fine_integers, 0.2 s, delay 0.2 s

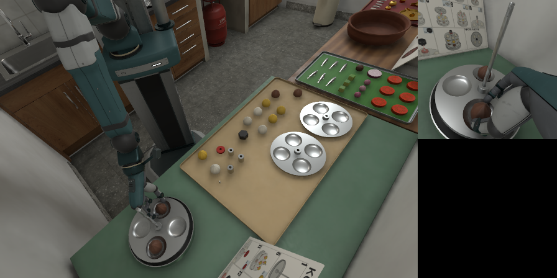R 644 9 61, 22 36 -91, 85 -52 0, 21, tips 16 22 124, 15 71 125, 6 45 63. Camera 931 201 705, -61 3 -79, 23 96 -14
64446,904,6075,-25103,-14065,-5477,2058,1573,2213,12421,1483,7089,12487,633,4454,6291

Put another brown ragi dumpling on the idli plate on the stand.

64449,912,6961,-25078,-14073,-5485,2334,1581,2033,12423,1484,7281,12485,633,4331,7180
